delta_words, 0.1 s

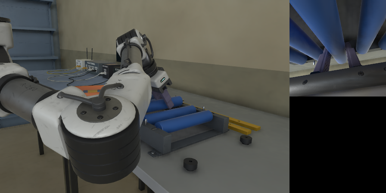R 70 182 665, 48 82 32, -57 2 82, 33. Base. Camera 1043, 0 24 97, 100 -2 0

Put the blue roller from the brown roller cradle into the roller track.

R left 1 down 5 tipaway 0 close 10
